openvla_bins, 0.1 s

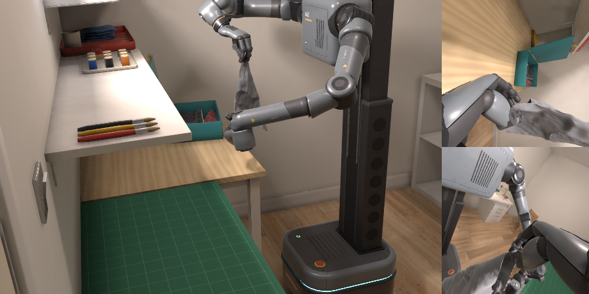R 89 -334 1856, 23 94 26, 72 1 -69, 0, tips 15 44 121, 24 54 124, 6 55 124, -13 50 121. L 67 -93 1870, 33 -56 76, 60 -49 -63, 20, tips 17 -30 123, 25 -66 125, 6 -65 124, -14 -64 121. Base. Camera 1581, -6 -92 -38

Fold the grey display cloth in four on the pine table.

128 128 128 128 128 128 0 128 128 128 128 128 128 128 128 128 128 128 128 128 128 128 128 128 128 28 127 133 130 128 128 129 128 129 129 128 130 128 128 128 128
